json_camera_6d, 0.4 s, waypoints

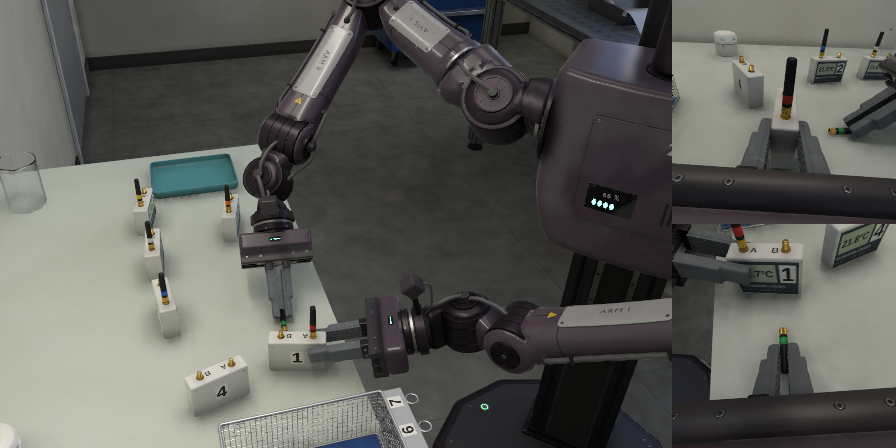R -83 132 1013, 12 96 -23, -98 9 -15, 7. L -26 169 917, -98 17 10, -1 -56 83, 25. Camera 692, 1 -83 -56
{"right": {"position": [-0.083, 0.132, 1.013], "rotation": [0.121, -0.249, -0.961, -0.985, 0.091, -0.148], "gripper": 0.007}, "left": {"position": [-0.026, 0.169, 0.917], "rotation": [-0.200, -0.811, -0.550, -0.011, -0.559, 0.829], "gripper": 0.025}}

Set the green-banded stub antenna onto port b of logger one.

{"right": {"position": [-0.081, 0.070, 0.958], "rotation": [-0.218, -0.033, -0.975, -0.971, 0.103, 0.214], "gripper": 0.000}, "left": {"position": [-0.026, 0.169, 0.918], "rotation": [-0.199, -0.811, -0.550, -0.011, -0.559, 0.829], "gripper": 0.000}}
